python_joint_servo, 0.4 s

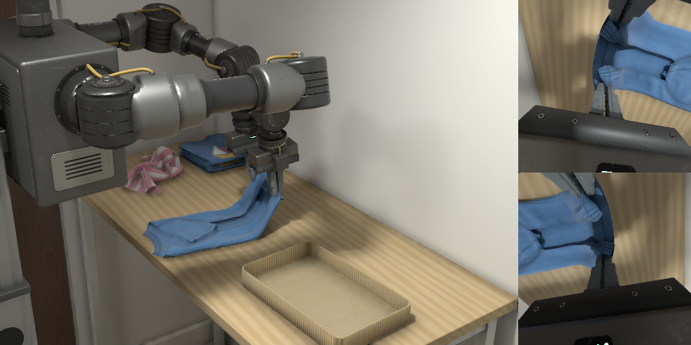R joints 90 11 -105 89 -71 -6 86, 557 -79 108, 13 5 -99, 98 -15 12, 4. L joints 91 5 -106 79 -68 -1 65, 571 29 108, 11 -9 -99, -98 16 -12, 4. Torso joints 791. Base. Camera -408 -1358 867, 53 74 -41, 81 -58 0
right.servo_j([1.579, 0.199, -1.836, 1.545, -1.234, -0.099, 1.495])
right.gripper.move(0.004)
left.servo_j([1.581, 0.085, -1.850, 1.386, -1.181, -0.021, 1.139])
left.gripper.move(0.004)
torso.move(0.791)
base.move(0.000, 0.000, 0.000)

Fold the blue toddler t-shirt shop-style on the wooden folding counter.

right.servo_j([1.681, 0.200, -1.875, 1.799, -1.229, -0.140, 1.746])
right.gripper.move(0.000)
left.servo_j([1.627, 0.166, -1.796, 1.661, -1.228, -0.107, 1.308])
left.gripper.move(0.006)
torso.move(0.787)
